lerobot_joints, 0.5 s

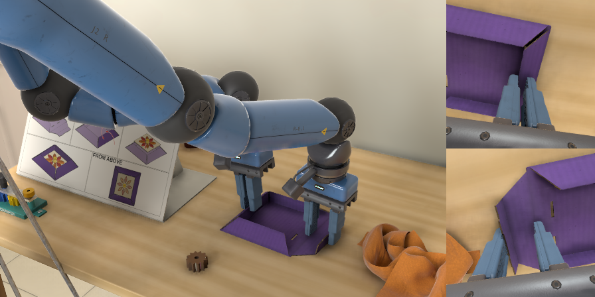R joints -21 35 38 4 -74 -15, 567 -12 16, -4 6 -100, -56 82 7, 36. L joints -12 8 82 3 -87 47, 480 116 28, 4 -6 -100, -56 83 -7, 10. Torso joints 742. Base. Camera 131 -884 710, 25 84 -47, 94 -32 -7
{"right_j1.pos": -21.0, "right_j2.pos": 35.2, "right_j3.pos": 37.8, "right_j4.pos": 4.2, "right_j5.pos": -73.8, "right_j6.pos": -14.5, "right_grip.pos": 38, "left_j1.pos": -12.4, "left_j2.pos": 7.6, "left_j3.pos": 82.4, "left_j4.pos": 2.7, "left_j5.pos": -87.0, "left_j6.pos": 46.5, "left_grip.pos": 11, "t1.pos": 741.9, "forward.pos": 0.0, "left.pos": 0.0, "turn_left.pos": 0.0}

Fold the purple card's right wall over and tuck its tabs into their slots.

{"right_j1.pos": -21.8, "right_j2.pos": 35.0, "right_j3.pos": 38.2, "right_j4.pos": 4.2, "right_j5.pos": -74.1, "right_j6.pos": -13.7, "right_grip.pos": 38, "left_j1.pos": -12.2, "left_j2.pos": 7.6, "left_j3.pos": 81.0, "left_j4.pos": 3.1, "left_j5.pos": -85.6, "left_j6.pos": 46.3, "left_grip.pos": 8, "t1.pos": 741.4, "forward.pos": 0.0, "left.pos": -0.1, "turn_left.pos": 0.0}
